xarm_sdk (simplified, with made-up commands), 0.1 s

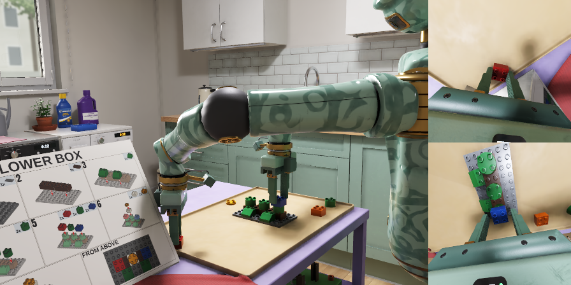R 443 1 74, 1 0 -100, -14 -99 -1, 48. L 583 281 30, 0 1 -100, -50 86 1, 30. Base. Camera -2 983 401, 55 -82 -16, -83 -55 -3
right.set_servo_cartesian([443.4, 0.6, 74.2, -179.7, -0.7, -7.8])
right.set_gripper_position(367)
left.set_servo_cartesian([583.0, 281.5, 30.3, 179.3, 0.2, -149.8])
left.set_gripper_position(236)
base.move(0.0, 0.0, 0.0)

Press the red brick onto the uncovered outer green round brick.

right.set_servo_cartesian([440.5, -6.4, 98.8, -179.7, -0.7, -10.7])
left.set_servo_cartesian([579.9, 256.2, 41.6, 179.3, 0.1, -151.7])
left.set_gripper_position(160)
base.move(0.1, 0.1, 0.0)
